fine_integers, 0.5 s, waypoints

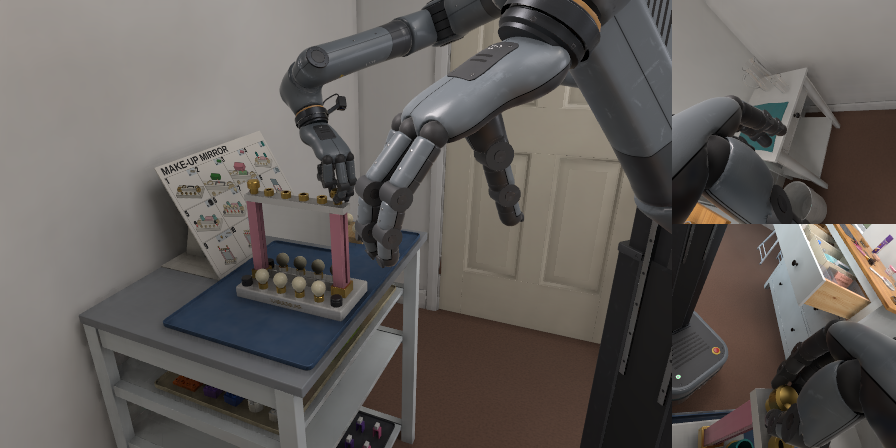R 383 -356 1033, 0 0 -100, -22 98 0, 17, tips 17 31 123, 25 65 124, 6 64 123, -13 40 64. L 454 203 1198, 0 0 -100, -100 0 0, 96, tips 17 13 122, 29 -106 123, 6 -107 125, -18 -107 121. Camera 627 522 1346, -24 -89 -38, -96 28 -4
38303,-35566,103291,-3466,31198,-56,1678,1653,3115,12253,2516,6501,12425,560,6385,12347,-1319,4041,6356,45421,20324,119774,22208,-22204,-24,9600,1692,1267,12195,2906,-10601,12348,560,-10693,12458,-1799,-10701,12100

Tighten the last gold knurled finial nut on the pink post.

38047,-35732,103291,11698,29129,-119,94,1946,5369,11400,2413,5116,12014,560,5305,11922,-1323,4047,5897,45278,20310,119846,22228,-22203,-6,9600,1693,1267,12195,2906,-10601,12348,560,-10693,12458,-1799,-10701,12100
